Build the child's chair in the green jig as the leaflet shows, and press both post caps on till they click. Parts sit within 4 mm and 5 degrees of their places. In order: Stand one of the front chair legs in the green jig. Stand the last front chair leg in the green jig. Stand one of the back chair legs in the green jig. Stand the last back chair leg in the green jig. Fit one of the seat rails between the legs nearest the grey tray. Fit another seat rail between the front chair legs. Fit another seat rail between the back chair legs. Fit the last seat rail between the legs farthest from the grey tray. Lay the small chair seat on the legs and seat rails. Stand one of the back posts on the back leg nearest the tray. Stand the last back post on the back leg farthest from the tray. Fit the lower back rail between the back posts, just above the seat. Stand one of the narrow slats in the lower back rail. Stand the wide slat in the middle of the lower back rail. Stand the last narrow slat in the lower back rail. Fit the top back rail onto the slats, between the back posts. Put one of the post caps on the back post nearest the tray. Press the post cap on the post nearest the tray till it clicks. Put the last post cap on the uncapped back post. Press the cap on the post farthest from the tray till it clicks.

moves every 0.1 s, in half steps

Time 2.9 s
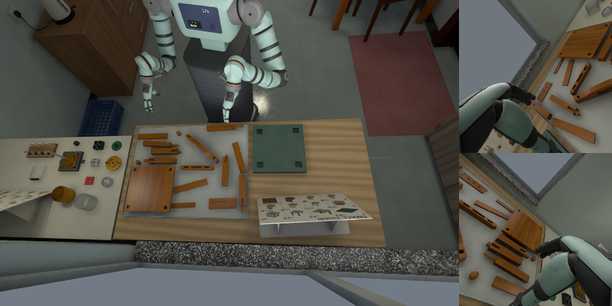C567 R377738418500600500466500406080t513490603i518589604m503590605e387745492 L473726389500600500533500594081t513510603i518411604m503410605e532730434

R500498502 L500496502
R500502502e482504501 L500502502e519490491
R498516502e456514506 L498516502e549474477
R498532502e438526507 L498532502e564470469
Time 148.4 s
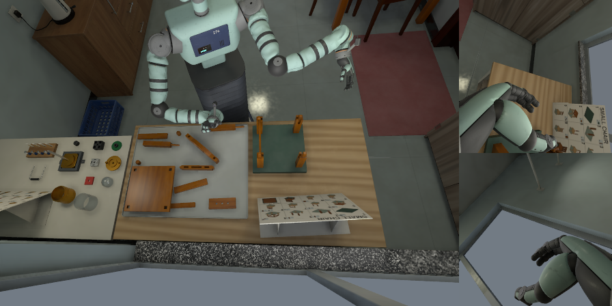C567 R455724372559436450421469447047t512509605i517569606m503570606e379748416 L604716414474511404432428510051t512493604i518429605m503429605e529712435

L612276687478440396500e599564561
L548264658490454393500e608558579
L493272605505468396500e609544593
L457296543519480404500e606522603
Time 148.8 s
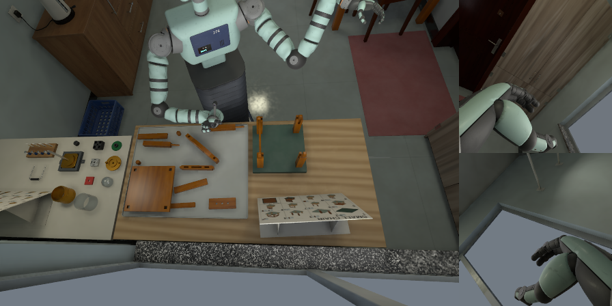C567 R455724372559436450421469447047t512509605i517569606m503570606e379748416 L614667443515515402401498485051t512493604i518429605m503429605e553722452

L438326488528488413500e600498607
L426354448533494420500e590472604
L413384421535500424500e579452600
L404418407536506426500e564438597
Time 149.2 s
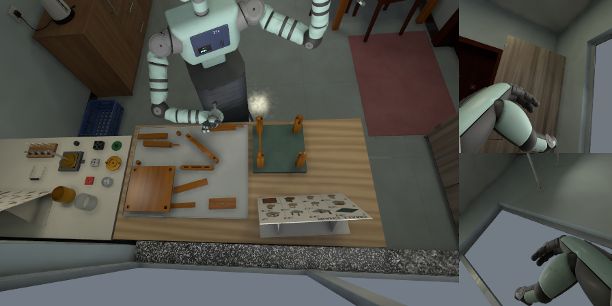C567 R455724372559436450421469447047t512509605i517569606m503570606e379748416 L598639430532528409419558490051t512493604i518429605m503429605e573715474

L404456403539510430500e549430591
L417496405541512438500e539428590
L442536413545512449500e527428586
L470566428548510460500e516426585
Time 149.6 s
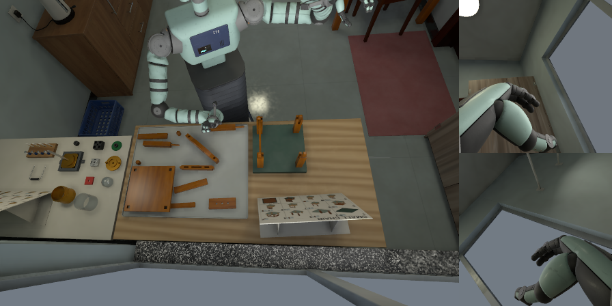C567 R455724372559436450421469447047t512509605i517569606m503570606e379748416 L583642410541542419451585519051t512493604i518429605m503429605e581698492

Re502498501 L493584449547508470500e507430581
L507594470546506477500e500436577
L517596489542506484500e493440566
L521588504538504493500e489446560
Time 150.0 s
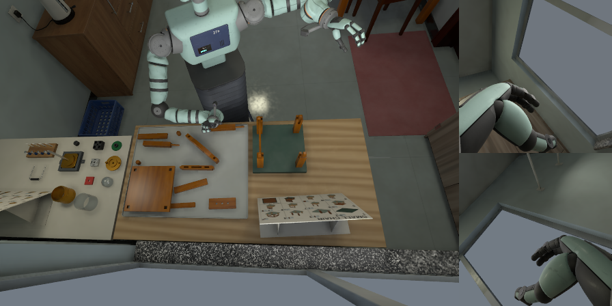C567 R455724372559436450421469447047t512509605i517569606m503570606e379748416 L585662404546558433465582546051t512493604i518429605m503429605e581684508

L521580516533502497500e487454550
L520568522528502499500e488466541
L517556524523500503500e488470532
L513542523516498504500
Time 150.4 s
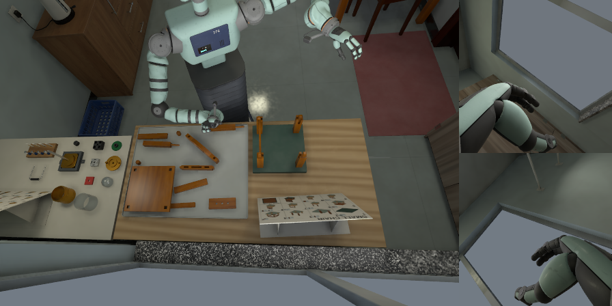C567 R455724372559436450421469447047t512509605i517569606m503570606e379748416 L590680409546571447466569564051t512493604i518429605m503429605e578675518

L510526516511500501500
L504512509506500501500
hold
hold
hold
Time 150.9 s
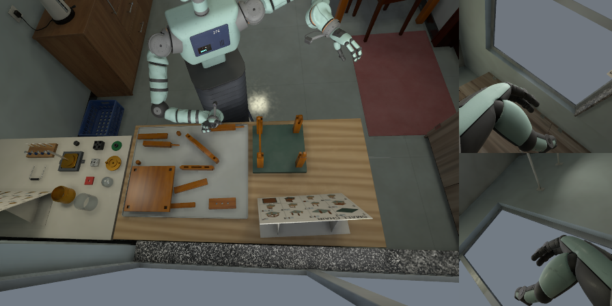C567 R455724372559436450421469447047t512509605i517569606m503570606e379748416 L591683410546574450465566566051t512493604i518429605m503429605e578673521

hold
hold
L493496501
hold
L495496502
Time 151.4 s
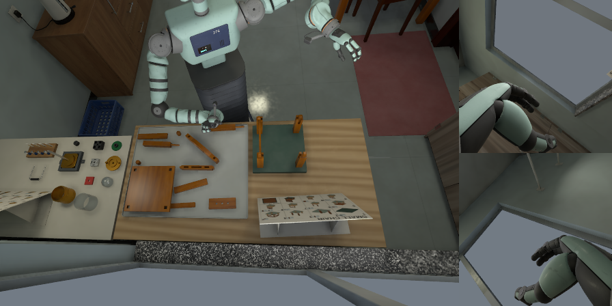C567 R455724372559436450421469447047t512509605i517569606m503570606e379748416 L591683410546574450465566566051t512493604i518429605m503429605e578674520

hold
hold
R495504497502498492500t500497500i500503500m500503500
R490510493507496483500
R484518487510494472500
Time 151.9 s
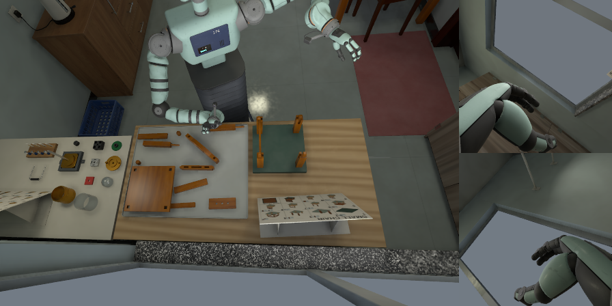C567 R454725371556434449420475445051t512507605i517571606m503572606e380750418 L591683410546574450465566566051t512493604i518429605m503429605e578674520

R482526484514492460500
R478532482518492453500
R475534478520492449500
R475534478517492446500
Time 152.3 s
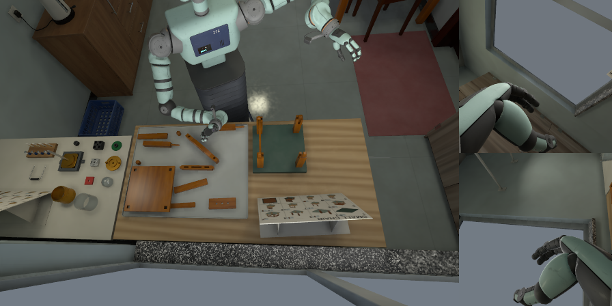C567 R450732366535425443421510439053t512506605i517572606m503573606e386757425 L591683410546574450465566566051t512493604i518429605m503429605e578674520

R477534479515492445500
R477534479514494444500
R477532479512496443500
R479528480511498445500
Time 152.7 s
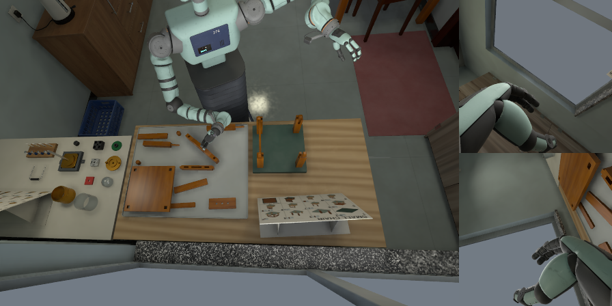C567 R444740361504422437437547438053t512506605i517572606m503573606e394763432 L591683410546574450465566566051t512493604i518429605m503429605e578674520

R481528481511498445500
R481528481509500444500e532506512
R482526479507502443500
R480526478506502442500
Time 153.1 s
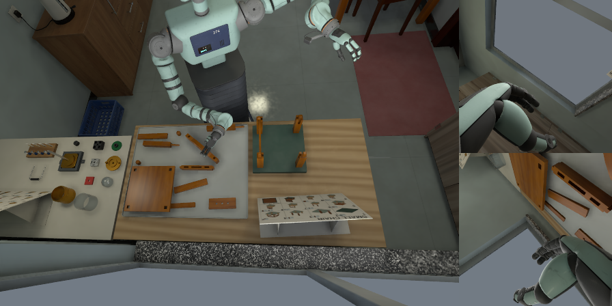C567 R439747356472432433463572442053t512506605i517572606m503573606e401764435 L591683410546574450465566566051t512493604i518429605m503429605e578674520

R479524480505504444500
R481522481505506444500
R481522481503508443500
R481522481502510445500
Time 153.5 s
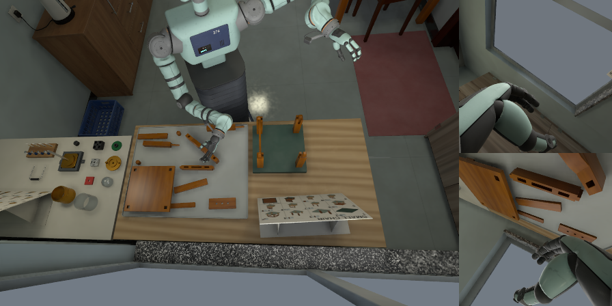C567 R434754351443452433496583444053t512506605i517572606m503573606e407764437 L591683410546574450465566566051t512493604i518429605m503429605e578674520

R481522481502510445500
R481522481502510445500e518494496
R481520481502512445500e504490484
R479520480500514444500e492486473
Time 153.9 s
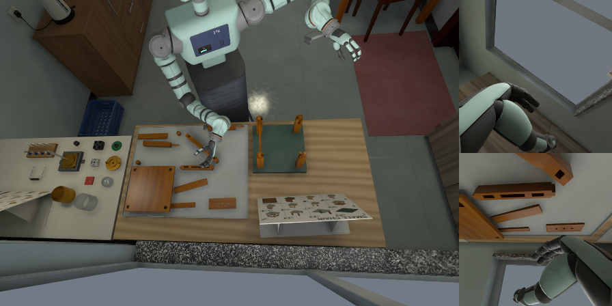C567 R430761347423482439526579444053t512506605i517572606m503573606e410763436 L591683410546574450465566566051t512493604i518429605m503429605e578674520

R477518479499516445500e483486468
R477520479501518446500e479486467
R479518480502518445500e475484466
R479518480501520446500e471484469
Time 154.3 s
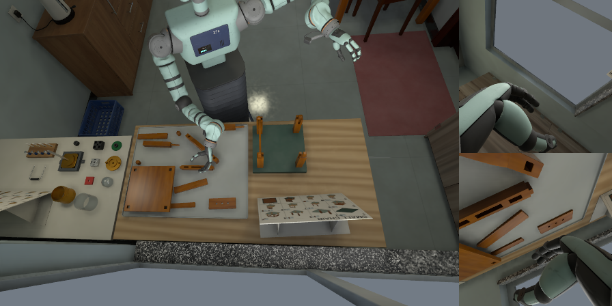C567 R425767342415517450548563439053t512506605i517572606m503573606e405760429 L591683410546574450465566566051t512493604i518429605m503429605e578674520

R476518481501522446500e468484470
R474518480501522446500e467484473
R475516478502522449500e477488483
R476518481502524449500e491494491
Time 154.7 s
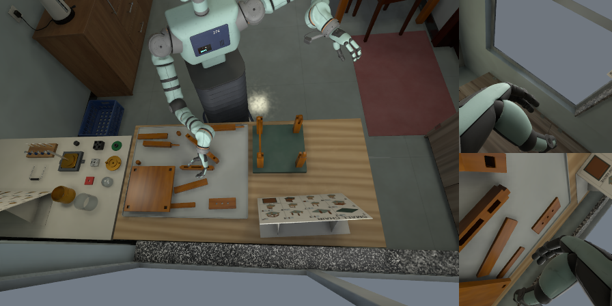C567 R421772338419546463557544431053t512506605i517572606m503573606e399757424 L591683410546574450465566566051t512493604i518429605m503429605e578674520

R476518481503524447500
R474518480502526449500
R474518480502526449500
R475520483504526450500
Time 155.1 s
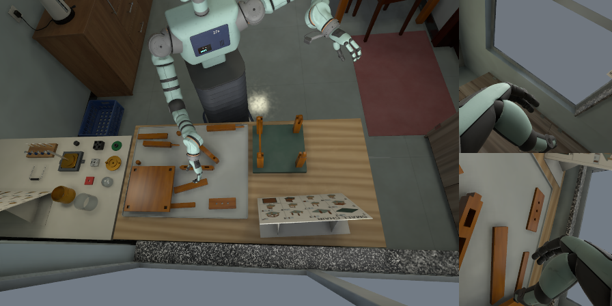C567 R416778334441579481554521419053t512506605i517572606m503573606e398757423 L591683410546574450465566566051t512493604i518429605m503429605e578674520

R474520482503528452500
R474520482503530452500
R474520482504530453500
R475520483506528454500
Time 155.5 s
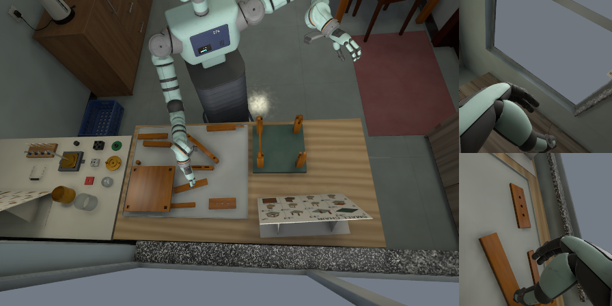C567 R412784330472596494539506408053t512506605i517572606m503573606e397756422 L591683410546574450465566566051t512493604i518429605m503429605e578674520

R476520485505526455500
R479526489502522465500
R484532492501516476500
R491532495500508487500
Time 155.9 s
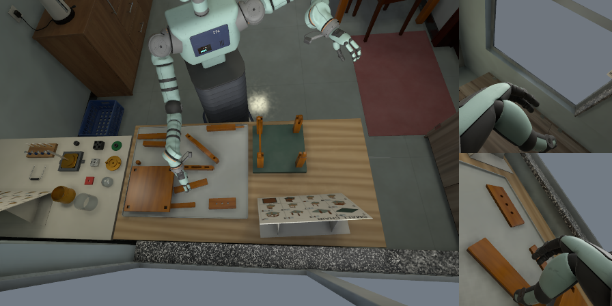C567 R409791327498600500524500403053t512506605i517572606m503573606e395755421 L590683410546574450465566566051t512493604i518429605m503429605e578674520

R496526500
R498514504
hold
hold
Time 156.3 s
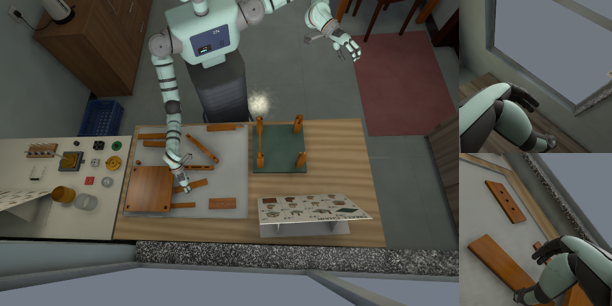C567 R408795327500600500523500403053t512506605i517572606m503573606e394755422 L591683410546574450465566566051t512493604i518429605m503429605e578674520

hold
R499510502
R499522502
R497528501
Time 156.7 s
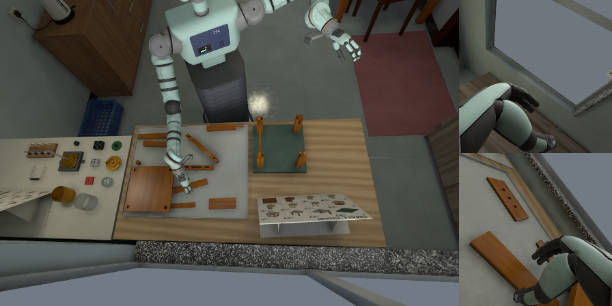C567 R408798327500600500523500403053t512506605i517572606m503573606e394755422 L591683410546574450465566566051t512493604i518429605m503429605e578674520

R499528502
R499522502
R499514502
hold
